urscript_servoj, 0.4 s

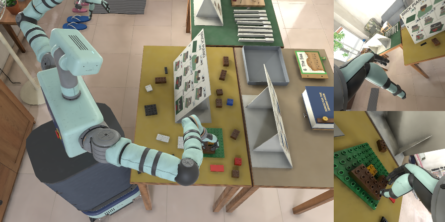R joints 85 75 -94 113 74 -93 126, 514 -347 828, -11 -18 -98, 84 -54 0, 25, tips 13 20 105, 18 61 106, 3 54 105. L joints -36 88 82 120 131 -104 56, 350 438 1122, 0 0 -100, -100 0 0, 81, tips 13 10 103, 18 -89 104, 3 -90 105. Torso joints 194. Base. Camera 78 -683 2014, 26 44 -86, 86 -51 0
servoj([1.4840, 1.3111, -1.6476, 1.9644, 1.2954, -1.6182, 2.2064]) # right
rq_move(176) # right
set_thumb([0.013, 0.020, 0.105]) # right
set_index([0.018, 0.061, 0.106]) # right
set_middle([0.003, 0.054, 0.105]) # right
servoj([-0.6252, 1.5418, 1.4355, 2.0922, 2.2843, -1.8112, 0.9772]) # left
rq_move(0) # left
set_thumb([0.013, 0.010, 0.103]) # left
set_index([0.018, -0.089, 0.104]) # left
set_middle([0.003, -0.090, 0.105]) # left
set_torso([0.194])
set_base([0.000, 0.000, 0.0000])

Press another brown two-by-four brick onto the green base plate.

servoj([1.4791, 1.3082, -1.6488, 1.9627, 1.2898, -1.6158, 2.2092]) # right
rq_move(223) # right
set_thumb([0.013, 0.027, 0.105]) # right
set_index([0.017, 0.051, 0.106]) # right
set_middle([0.003, 0.047, 0.105]) # right
set_base([0.000, 0.000, 0.0004])
